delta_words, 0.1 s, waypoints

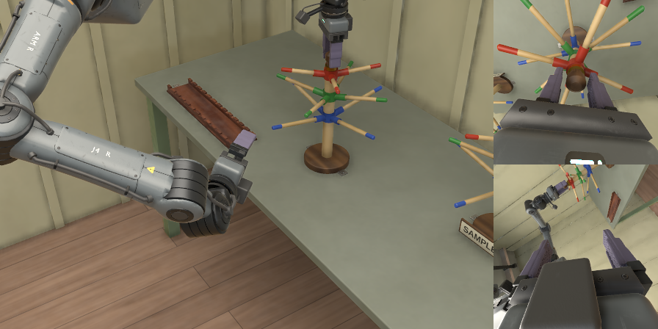R -39 746 1025, 25 18 95, -35 93 -9, 94. L 195 828 1577, 0 100 0, -20 0 98, 45. Base. Camera 1156, -2 59 80, 100 3 0

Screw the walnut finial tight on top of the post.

L away 1 tipaway 0 close 7 B500500500
